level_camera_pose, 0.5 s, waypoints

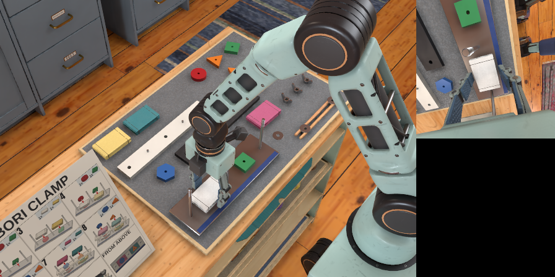R 8 1006 630, 0 100 0, 75 0 -66, 67. Base. Camera 1064, 0 79 62, 100 0 0
R502752408500600500575500434067 B500500500

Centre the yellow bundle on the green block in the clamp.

R500743408500600500575500434070
